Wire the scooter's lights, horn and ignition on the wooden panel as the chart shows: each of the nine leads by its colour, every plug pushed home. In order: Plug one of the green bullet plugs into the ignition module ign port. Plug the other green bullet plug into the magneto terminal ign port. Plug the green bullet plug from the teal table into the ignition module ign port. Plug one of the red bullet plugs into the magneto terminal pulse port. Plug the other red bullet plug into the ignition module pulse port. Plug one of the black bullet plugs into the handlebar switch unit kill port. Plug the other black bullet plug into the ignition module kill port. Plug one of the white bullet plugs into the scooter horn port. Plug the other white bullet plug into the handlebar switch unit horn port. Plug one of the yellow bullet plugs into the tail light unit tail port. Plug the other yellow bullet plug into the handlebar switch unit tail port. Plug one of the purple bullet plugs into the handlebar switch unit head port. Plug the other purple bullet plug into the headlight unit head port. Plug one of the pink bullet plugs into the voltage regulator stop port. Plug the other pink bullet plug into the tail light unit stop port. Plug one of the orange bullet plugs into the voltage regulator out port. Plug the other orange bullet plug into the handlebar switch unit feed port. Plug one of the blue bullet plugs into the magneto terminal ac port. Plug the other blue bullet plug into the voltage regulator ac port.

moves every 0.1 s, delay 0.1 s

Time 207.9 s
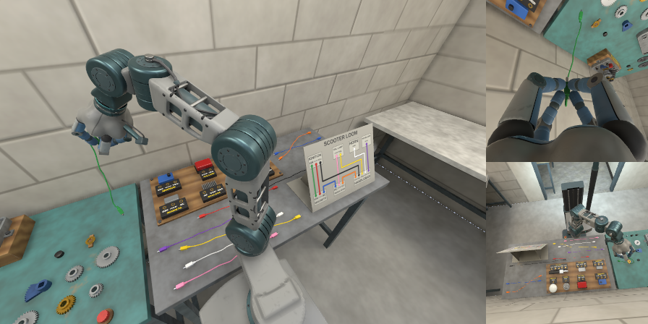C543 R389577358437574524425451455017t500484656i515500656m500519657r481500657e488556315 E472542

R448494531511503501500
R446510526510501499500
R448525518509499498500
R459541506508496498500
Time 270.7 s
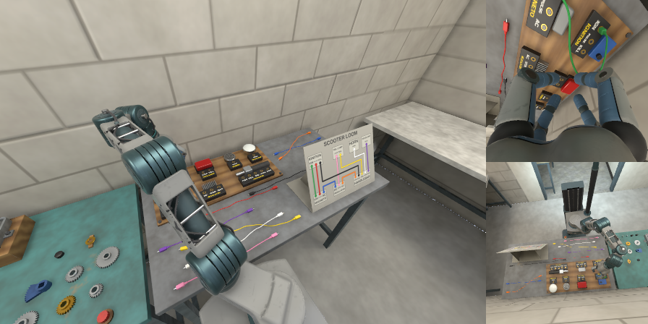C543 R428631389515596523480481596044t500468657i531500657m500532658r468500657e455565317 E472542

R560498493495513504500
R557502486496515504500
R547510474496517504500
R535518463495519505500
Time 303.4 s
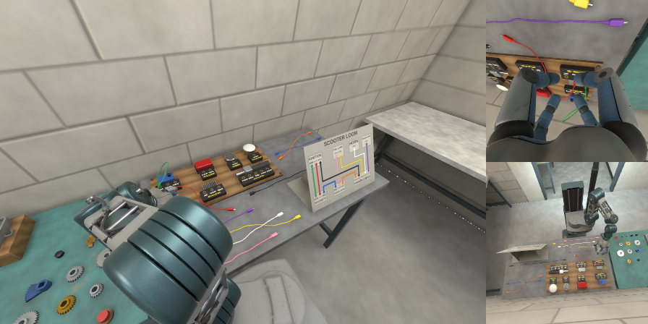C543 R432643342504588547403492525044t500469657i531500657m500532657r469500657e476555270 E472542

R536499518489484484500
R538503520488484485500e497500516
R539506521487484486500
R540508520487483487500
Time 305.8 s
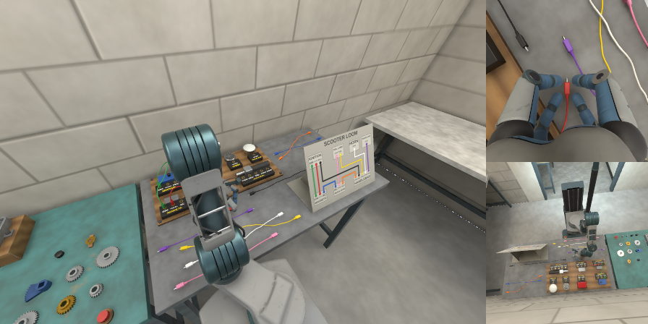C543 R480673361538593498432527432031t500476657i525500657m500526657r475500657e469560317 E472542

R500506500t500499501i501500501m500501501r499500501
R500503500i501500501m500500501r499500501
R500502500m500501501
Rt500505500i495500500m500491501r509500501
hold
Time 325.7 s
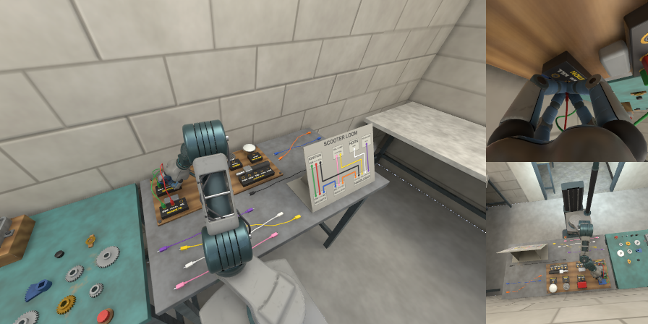C543 R407665392441580512431458441010t500489654i510500653m500518657r483500657e471568337 E472542

R500513500m500495498r505500498
R499514500t500500499i499500499m500489495r511500495
Rt500509495i485500491m500475486r525500486
Rt500517490i474500482m500463475r537500475
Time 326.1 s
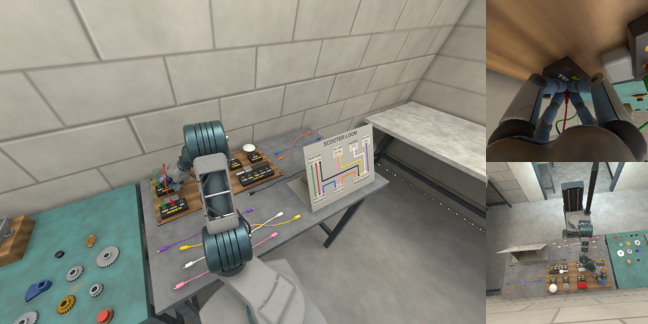C543 R407668392441579513431458441009t500490652i511500652m500518657r483500657e471569339 E472542

Rt500515491i475500483m500463474r537500474
hold
Rr536500475
Rm500464475
R499507500499500499500
R499501501500500500500
hold
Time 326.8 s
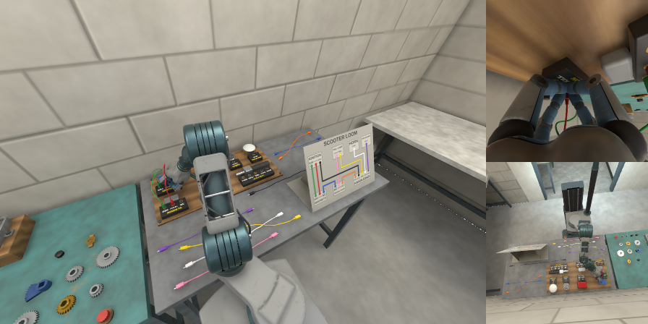C543 R407668392440579512432458440007t500491652i509500652m500517657r484500657e471569339 E472542

Ri478500484
Rt500512492
R500500500500500500500i479500484
Rt500511492
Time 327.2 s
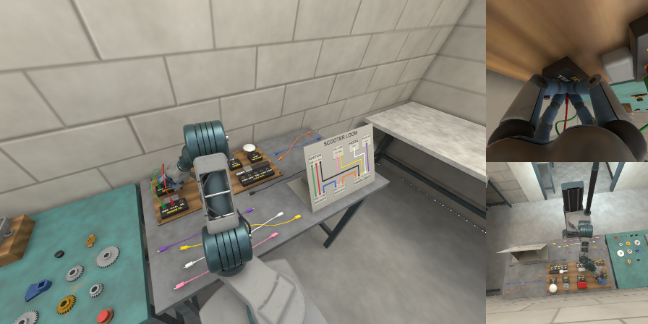C543 R407668392440579513432458440007t500491652i509500652m500517657r484500657e471569338 E472542

Ri480500484
Rt500510492i481500484
Rt500510492
R500503500t500505495i487500489m500469480r530500480
R500506500499500499500t500493502i502500499m500486492r513500492
R500506500t500481506i518500506m500504499r496500499
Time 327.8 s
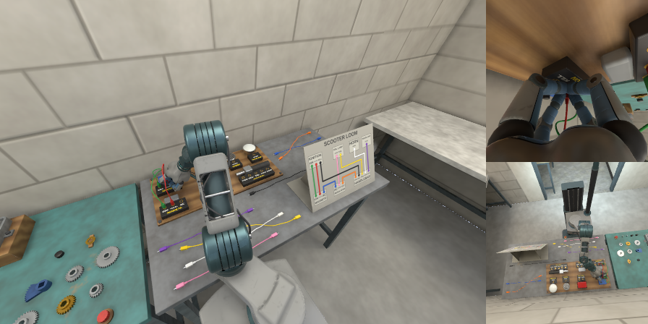C543 R407668392440579513432458440008t500490650i509500650m500517657r483500657e471569339 E472542

R500506500t500480507i522500508m500508501r491500501
Rt500479508m500509501r491500501
Rt500480508i519500507m500507501r492500501
Rt500481508i518500507m500503500r497500500
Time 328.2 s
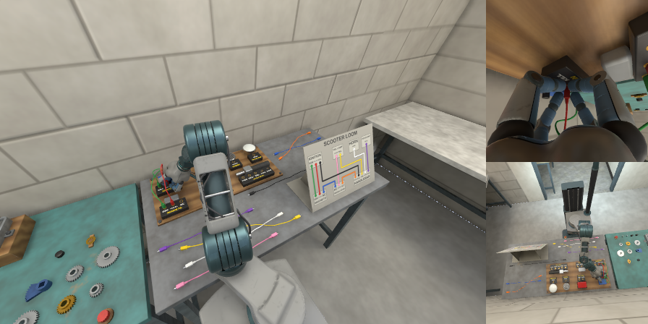C543 R407667392440579512432458440023t500483652i517500652m500525657r475500657e471569339 E472542

R501508501t500489505i509500504m500494498r506500498
R501508501t500496502i499500500m500485494r515500494
R501506501t500502499i490500496m500477490r523500490
R501503501t500504498i488500495m500480490r521500490
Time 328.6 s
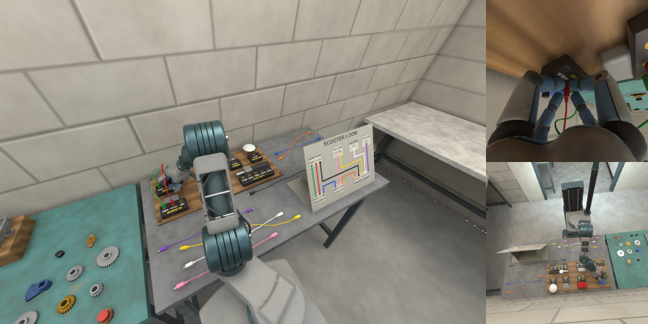C543 R407667392440579512432458440017t500483652i517500652m500519655r481500655e471569339 E472542

R501499500t500501500i492500497m500485493r516500493
R501494500t500489506i515500508m500508503r491500503
R501490500t500489506m500510504r490500503
R507484499i515500507m500511503r489500503
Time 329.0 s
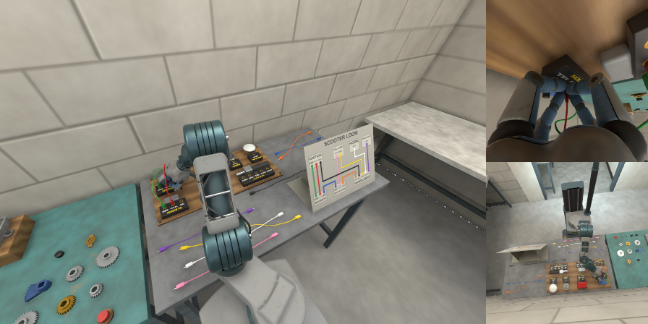C543 R408666392441580512431458441022t500479655i516500653m500520656r479500656e472568337 E472542

R517484497t500498501i506500502m500505501r495500501
R527481495m500501500r500500501
R532477494m500498499r502500499
R536474493
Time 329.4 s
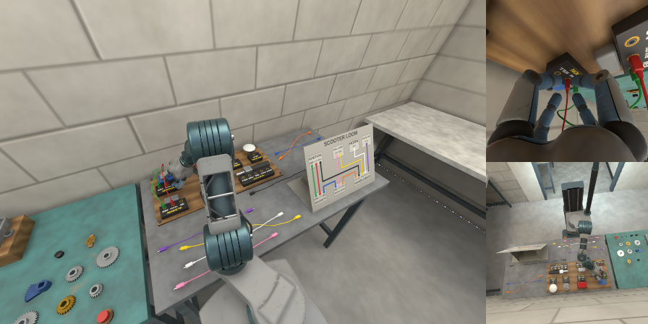C543 R416658390441580512431458441034t500474657i525500657m500528658r473500658e478563331 E472542

R539472493
R529480495m500499500
R513491497
hold
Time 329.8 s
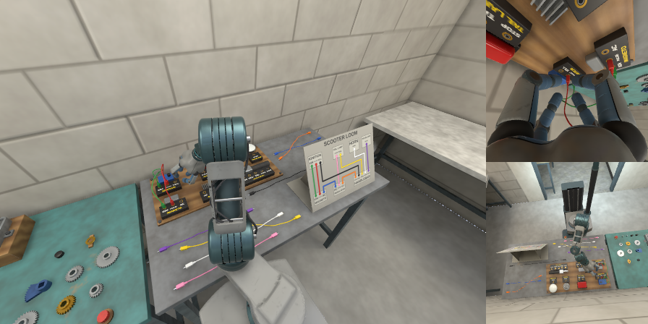C543 R429648388441579513431458441033t500474657i525500657m500526657r474500657e484559325 E472542

hold
R502495500496505499500t500497500i503500500m500503500r497500500
R505491500492511498500t500494500i506500500m500506500r494500500
R509490500489516497500
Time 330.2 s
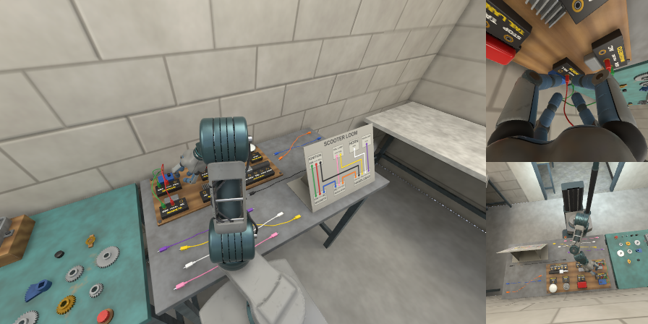C543 R429647388442581512428456446035t500473657i527500657m500527657r473500657e484558323 E472542

R513492500488519497500
R517493500487520497500
R521494500487520497500
R525495500487521497500
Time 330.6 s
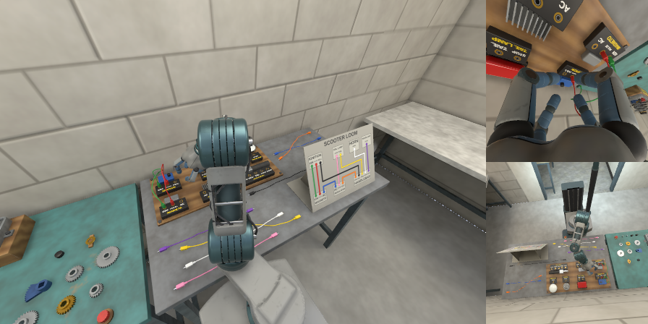C543 R436644387449585512415452476044t500469657i531500657m500532657r469500657e485557320 E472542

R527496500487521497500
R529498499487521497500
R532499500487521497500
R534500500488521497500
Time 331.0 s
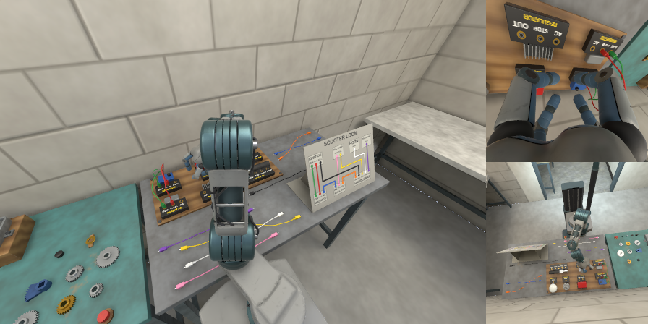C543 R448643387456589511412455513044t500469657i531500657m500532657r468500657e488556318 E472542

R535500500488521497500
R535502499488521497500
R536503500488521497500
R537505499489521497500
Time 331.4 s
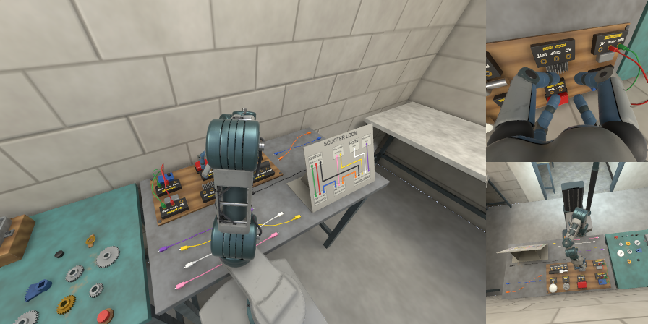C543 R463643387462592508420463547044t500469657i531500657m500532657r468500657e491556318 E472542

R537506500489522497500
R536507500489522497500
R535508500489522497500
R535509499489522497500
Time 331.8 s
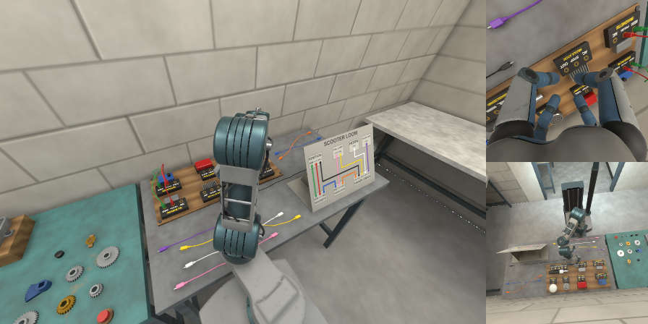C543 R479646386468595504438476575044t500469657i531500657m500532657r468500657e495556321 E472542

R533510499490522497500
R532511500490522497500
R529512500490522497500
R527514500490522497500
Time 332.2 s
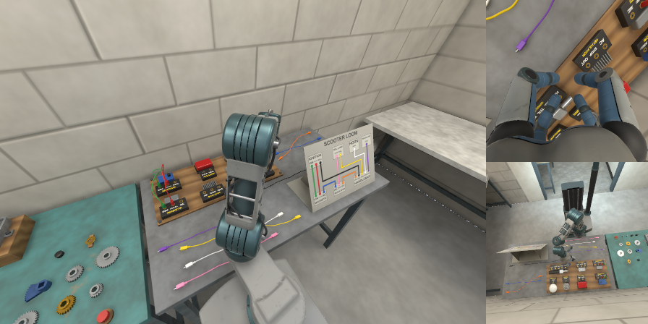C543 R493650386472596499466491594044t500469657i531500657m500532657r468500657e500557325 E472542

R525516500490522496500
R522517500490522496500
R519517500490522496500
R515518501491522496500
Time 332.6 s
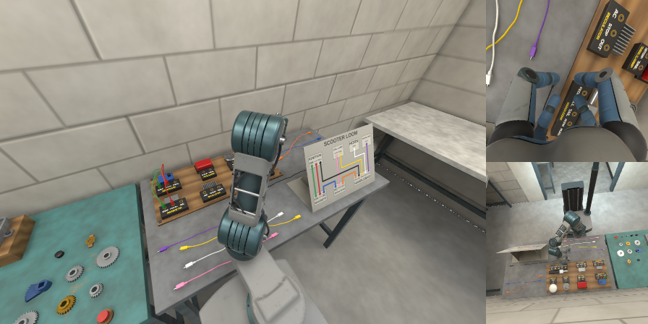C543 R503657386475597493498507600044t500469657i531500657m500532657r468500657e504559331 E472542

R511519501491520496500
R507520500493516497500
R504518500496510498500
R502511499499505499500
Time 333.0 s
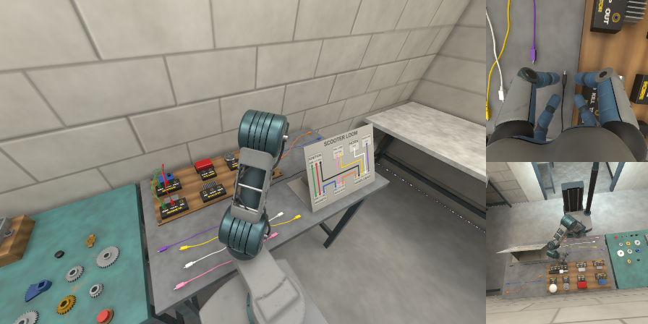C543 R507665386477597488525518595044t500469657i531500657m500532657r468500657e506562337 E472542

hold
R500500500500500500500
hold
hold
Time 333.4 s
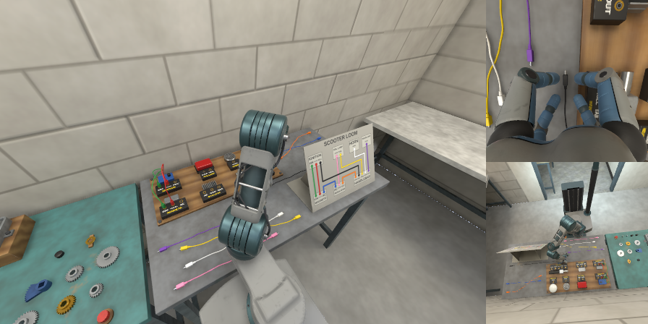C543 R507667386477597488527518594044t500469657i531500657m500532657r468500657e506562338 E472542

R498505498t500505500i496500500m500495500r504500500
R496511496
R495514495t500505500i496500500m500495500e495504502
R495514495t500501500i499500500m500499500r500500501
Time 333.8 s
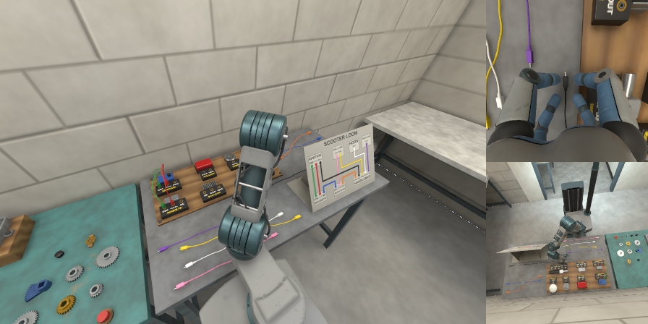C543 R506670384477597488527518595036t500473657i528500657m500528657r471500657e505563338 E472542

R496511497t500503499i495500499m500495499r504500499
R499509499t500501500i498500500m500499500r503500500
R500506500t500503499i496500498m500496498r504500498
R500504500t500499500i501500500m500501500r499500500
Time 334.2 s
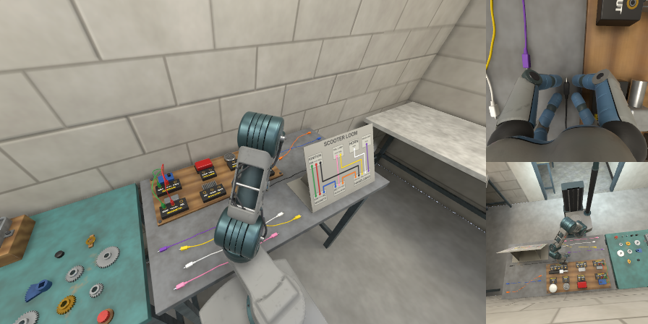C543 R505675383477597488527518595031t500475657i525500657m500525657r474500657e505565340 E472542

Ri501500501r500500501
Rt500499501r499500502
Rt500505501i496500501m500497502r502500502
Rt500504500i497500500m500498501r501500501
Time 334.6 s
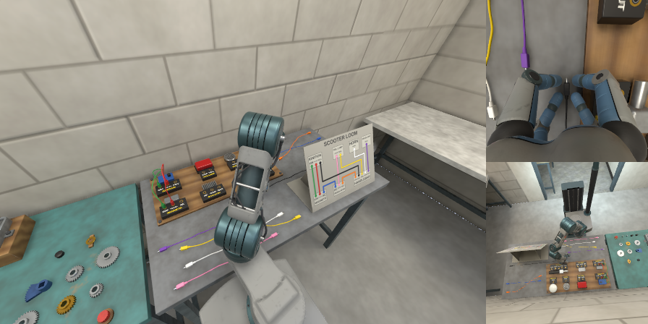C543 R505675384477597488527518595030t500475658i525500658m500524657r476500657e505565340 E472542

Rt500503499i494500498m500496499r504500499
Rt500503498i494500498m500495498r505500498
Rt500502499
hold
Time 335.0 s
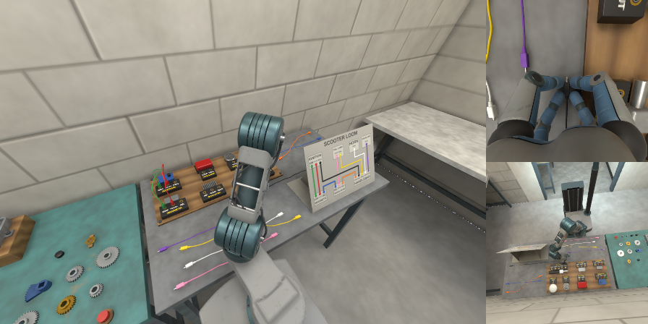C543 R505675384477597488527518595021t500480656i519500656m500520656r480500656e505565340 E472542

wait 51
R500501500
hold
R500502500
R500503500
hold
R500503500r502500500
R500501500
R500497500
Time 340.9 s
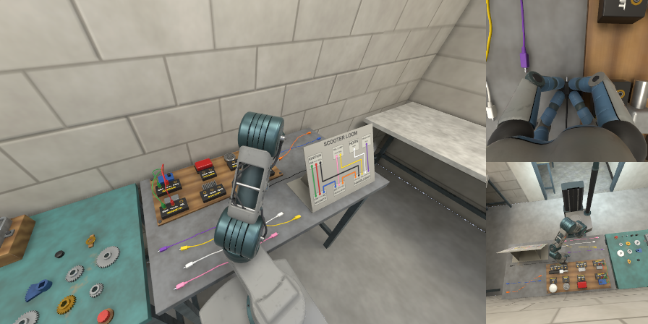C543 R505675384477597488527518595020t500480656i517500656m500519656r481500656e505565340 E472542

R501490500
R502482501
R504477502
R505477502
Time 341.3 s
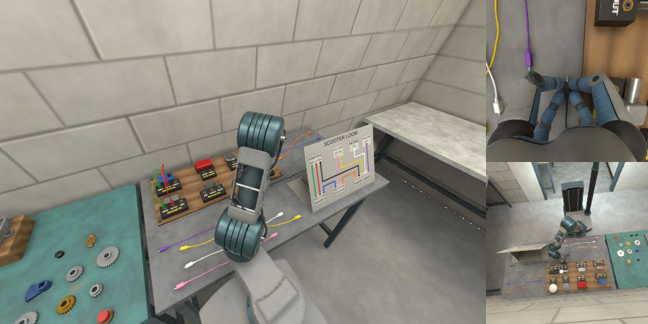C543 R506669384477597488527518595020t500480656i517500656m500520656r480500657e505563337 E472542

R503486502
R501495501
hold
hold
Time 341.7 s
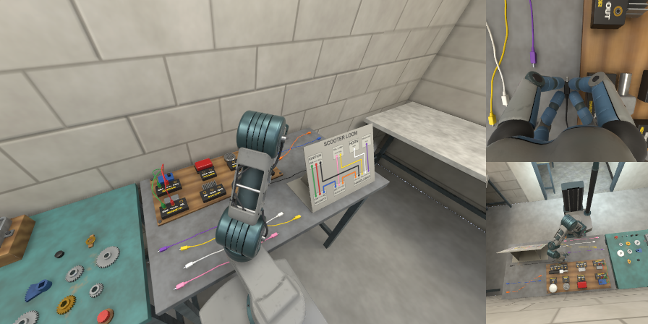C543 R507665384477597488527518595020t500480656i517500656m500520656r480500657e505562336 E472542

hold
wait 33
R501492514503499500500
R501483529507497500500
R499476537514496498500
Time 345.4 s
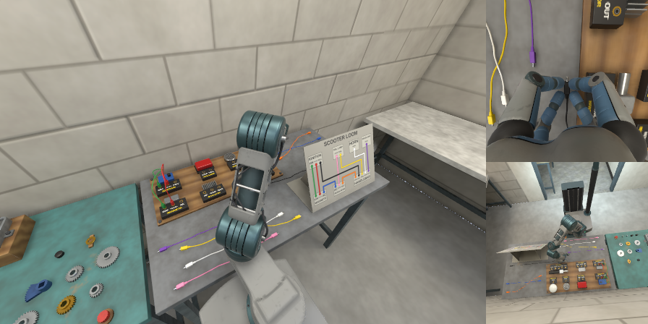C543 R507663388477597491526515595020t500480656i517500656m500520656r480500657e505562337 E472542

R495473539521497495500
R489470537524498492500
R485469534524499491500
R479467529523500489500
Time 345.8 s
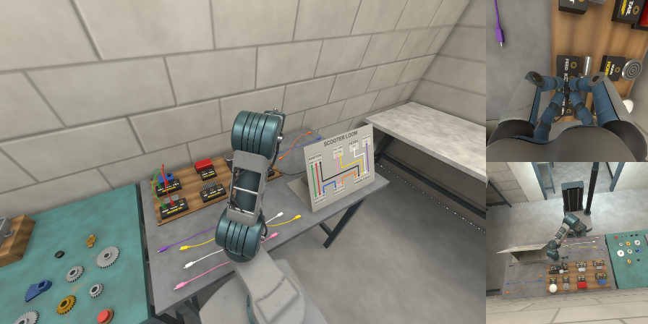C543 R505651405485597518522486597020t500480656i517500656m500520656r480500657e498559328 E472542

R472464523522500487500
R462460516521499486500
R456459510519498484500
R451460502516496483500
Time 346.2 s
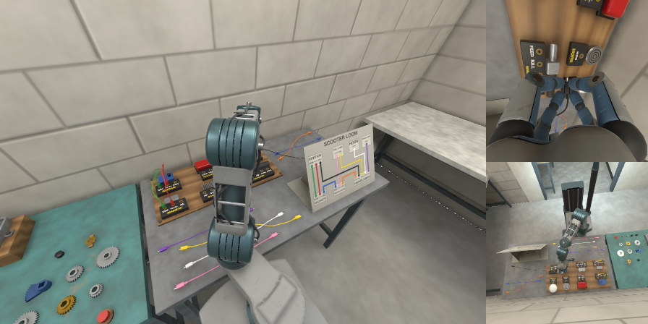C543 R492636415502589546515454587020t500480656i517500656m500520656r480500657e485556314 E472542

R446464494512494483500
R444470487507492483500
R444476482503490483500
R446486478499488483500
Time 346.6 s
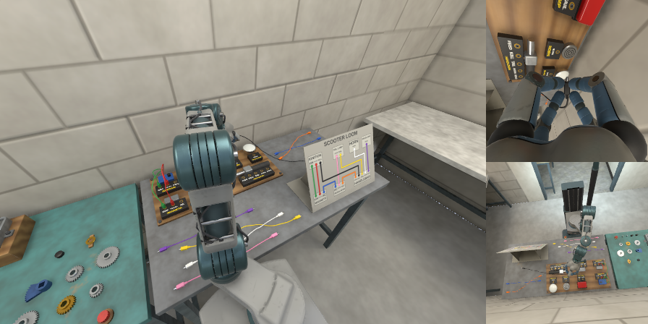C543 R470621413516579560493441580020t500480656i517500656m500520656r480500657e474556305 E472542

R452496475494486484500
R471510476490484485500
R495523480488484486500
R523532488488487489500
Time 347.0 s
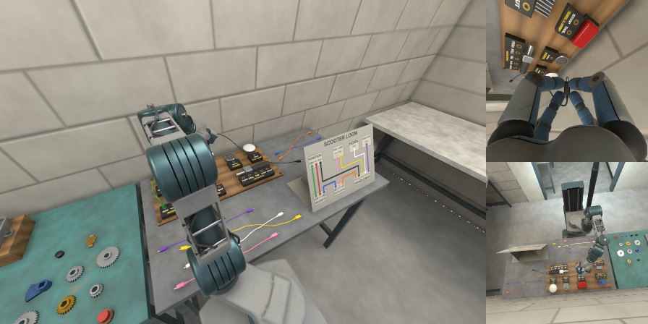C543 R455621403521580556463453580020t500480656i517500656m500520656r480500657e468557304 E472542

R541536496489490492500
R552536502492493495500e515499505
R555534506
R554533508
